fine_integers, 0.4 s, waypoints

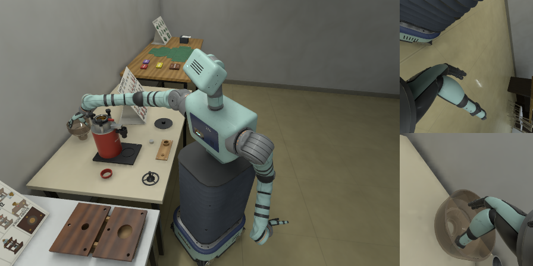R 500 -712 813, 0 0 -100, 84 -55 0, 81, tips 7 -9 103, 19 98 100, 3 103 103. L -130 396 583, -89 44 7, 31 49 82, 81, tips 13 10 103, 18 -89 104, 3 -90 105. Base. Camera 634 541 1633, -53 -58 -62, -77 64 5
49981,-71217,81291,-27624,-14930,19,8060,689,-865,10310,1911,9770,10039,305,10295,10328,-13003,39556,58309,3958,-15640,-11251,8060,1270,1034,10331,1782,-8904,10426,347,-8954,10525,0,0,0

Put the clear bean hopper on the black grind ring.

49844,-71139,82710,-27629,-14934,14,8060,874,-2723,9390,1958,10069,9859,279,11970,9305,-13034,39585,58282,3882,-15696,-11215,8060,1268,1034,10331,1783,-8904,10426,347,-8953,10525,-4,6,4
